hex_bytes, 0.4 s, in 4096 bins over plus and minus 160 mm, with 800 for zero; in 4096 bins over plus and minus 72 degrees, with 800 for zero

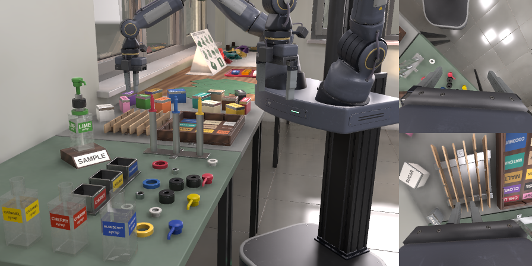R -255 338 1669, 0 100 0, 93 0 -37, 21. L 194 236 1143, 0 100 0, 49 0 -87, 110. Base. Camera 495, 0 29 96, 100 0 0

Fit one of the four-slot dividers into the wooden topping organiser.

8DF4DCB078017FF770CE87FE7FA800800800800000800800800
